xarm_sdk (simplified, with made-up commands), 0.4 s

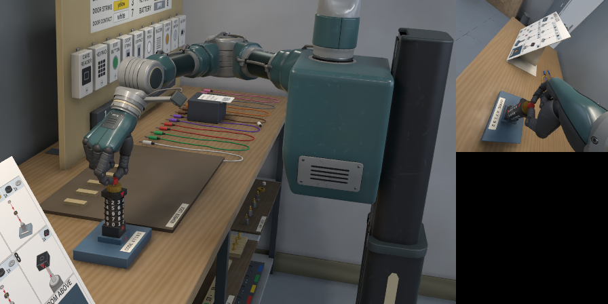R 439 17 140, 2 3 -100, 26 96 3, 2, tips 17 34 106, 18 58 108, 6 45 63, -10 43 56, -22 42 51. Base. Camera 16 1088 605, 17 -93 -32, -98 -21 6
arm.set_servo_cartesian([439.2, 16.5, 139.9, 178.3, 0.7, 164.8])
arm.set_gripper_position(21)
arm.move_thumb(16.7, 33.7, 106.1)
arm.move_index(18.3, 57.6, 108.1)
arm.move_middle(6.5, 44.6, 63.3)
arm.move_ring(-10.2, 43.1, 56.2)
arm.move_little(-21.9, 41.7, 50.7)
base.move(0.0, 0.0, 0.0)

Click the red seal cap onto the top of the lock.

arm.set_servo_cartesian([439.8, 16.2, 145.4, 178.7, 0.6, 164.8])
arm.set_gripper_position(2)
arm.move_thumb(21.1, 57.0, 91.3)
arm.move_index(23.7, 34.3, 90.9)
arm.move_middle(6.5, 44.6, 63.2)
arm.move_ring(-10.4, 43.1, 56.4)
arm.move_little(-21.5, 41.7, 50.6)
base.move(0.0, 0.1, 0.0)
